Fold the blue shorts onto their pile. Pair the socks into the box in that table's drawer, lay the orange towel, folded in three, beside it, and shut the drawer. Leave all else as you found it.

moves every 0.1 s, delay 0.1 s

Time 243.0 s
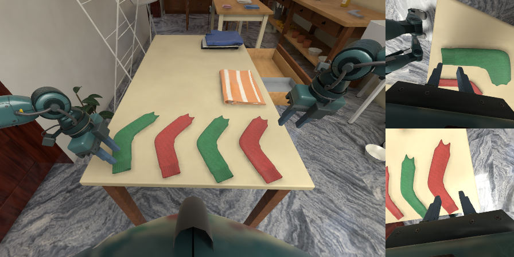C545 R575584345490597523598513488043e620506274 L442606331532595502494500600035e374536276 E500546

R527494496500516505500e512502479
R529494495500519507500e514506476
R530495493500522509500e515510473
R529497492499523510500
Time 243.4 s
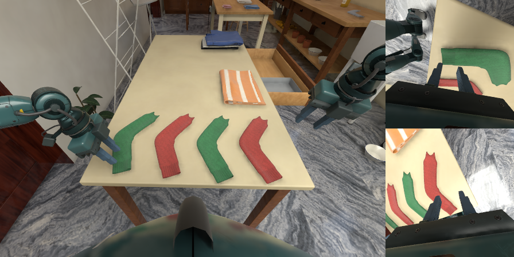C545 R587582343486595526589523462043e626509264 L442607331532595502494500600035e374536276 E500546

R527500490498524513500
R524503488498525515500e516526469
R518506488497525517500e514529470
R510509489496524520500e511534474
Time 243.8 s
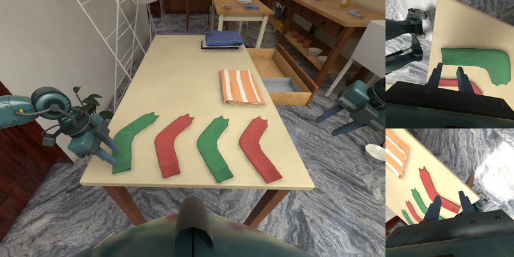C545 R597583338475592531563539433043e632520251 L442606331532595502494500600035e374536276 E500546

R501513490495524523500e509542476
R491515492494522525500e506547482
R479515496492519526500
R467514500491516527500
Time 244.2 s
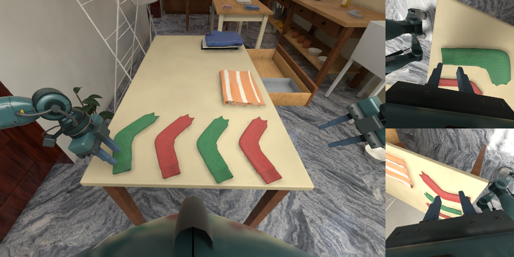C545 R593590335453581534522548415043e635535243 L442607331532595502494500600035e374537277 E500546

R455511503490513528500
R444507506489509529500
R434501508488504529500
R426494508487500526500
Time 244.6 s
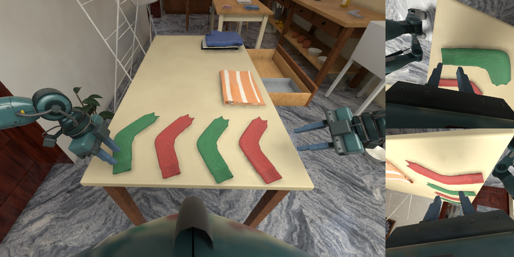C545 R571592337427562530491536407043e632525257 L442607331532595502494500600035e374537277 E500546

R419489506486496523500
R417486502486492518500
R417487497486489512500e466493557
R420490492487488505500
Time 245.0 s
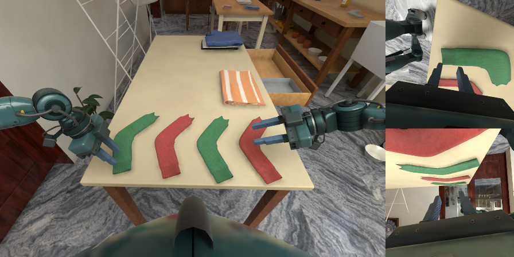C545 R537587339412545512494513401043e621523280 L442607331532595502494500600035e374536276 E500546

R425494488488488498500
R432498485489488492500e450481544
R440503483491489488500e451484536
R449506483494491484500
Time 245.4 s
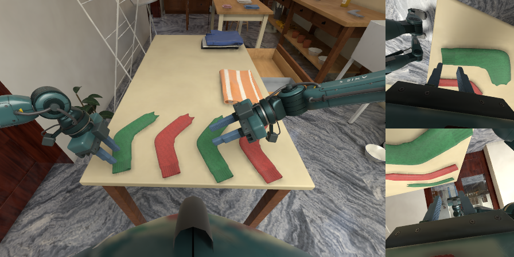C545 R509586334416554489510496401043e601515299 L442606331532595502494500600035e374536276 E500546

R457508484497493481500
R465510487500496480500
R470510492500496481500
R471512497499495479500
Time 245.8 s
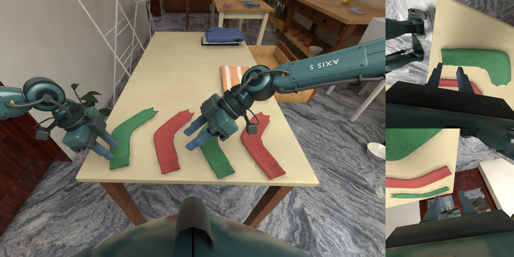C545 R496580327432572489511495401043e595512302 L442598331532595502494500600035e374534275 E500546

R471514502499495477500
R470515504499495474500
R470514507498495473500
R469513509497495471500
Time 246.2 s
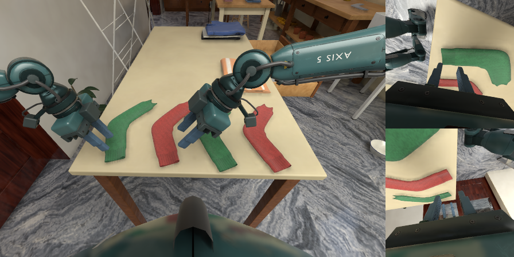C545 R494573325441581499506504400043e595511302 L442588331532595502494500600035e373532274 E500546

R468512510496495470500 Le500502500
R468510511496496470500
R467508511495496470500
R467507511495496470500
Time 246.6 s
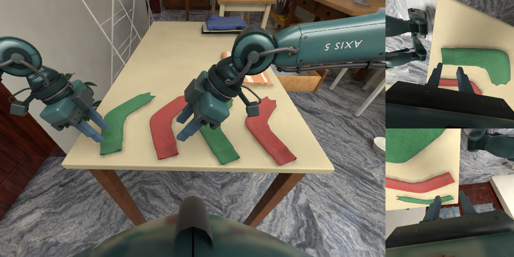C545 R494568325444583503505507400043e595511302 L442581331532595502494500600035e374526274 E500546

hold
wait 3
R469508511
R475508513
R485508517
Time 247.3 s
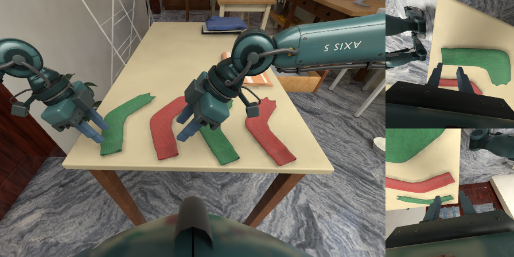C545 R494569325444583503506507400043e595511302 L442582331532595502494500600035e374526274 E500546

R498509521494496470500
R509506520
R525503521491496477500
R536504518
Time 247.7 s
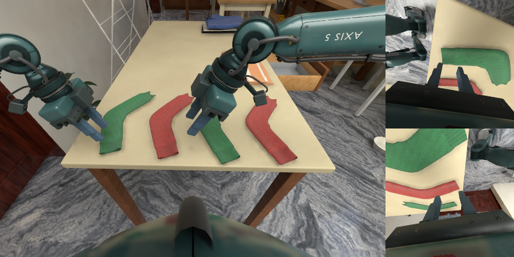C545 R504569331459591501507504400043e595511302 L442581331532595502494500600035e374526274 E500546

R545504512494497489500e510498490
R556497508
R563495502500499500500
R565499498e540491465
